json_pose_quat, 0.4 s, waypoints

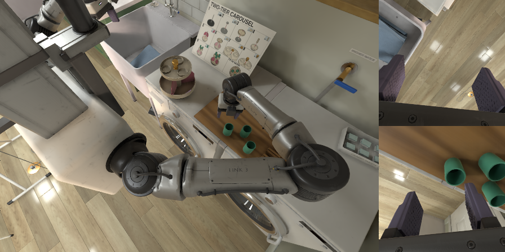R 428 -254 155, 0 0 -100, 56 -83 0, 59. L 375 377 320, 8 -20 -98, -94 -34 0, 94. Base. Camera 37 -388 770, 35 31 -88, 64 -77 -2
{"right": {"position": [0.428, -0.254, 0.155], "rotation": [0.001, -0.956, -0.294, -0.001], "gripper": 0.059}, "left": {"position": [0.375, 0.377, 0.320], "rotation": [0.059, 0.813, -0.572, 0.087], "gripper": 0.094}, "base": [0.000, 0.000, 0.000]}

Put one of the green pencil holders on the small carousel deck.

{"right": {"position": [0.406, -0.408, 0.089], "rotation": [-0.001, -0.979, -0.202, 0.001]}}
